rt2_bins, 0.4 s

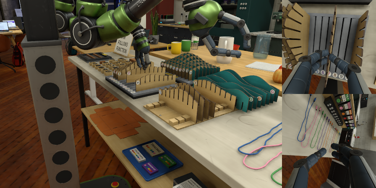R 336 -488 286, 57 -58 -59, 41 -42 81, 12, tips 0 -15 145, 12 14 147, -12 14 147. L 318 76 108, 16 20 -97, 16 -97 -17, 0, tips 0 7 144, 12 -8 146, -12 -8 146. Base. Camera -100 -905 381, 35 86 -36, 92 -38 -1

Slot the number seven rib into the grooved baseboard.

0 128 128 128 128 128 128 230 128 128 128 128 128 128 128 128 128 129 128 120 131 124 128 255 128 128 128 128 128 128 128 128 128 128 128 128
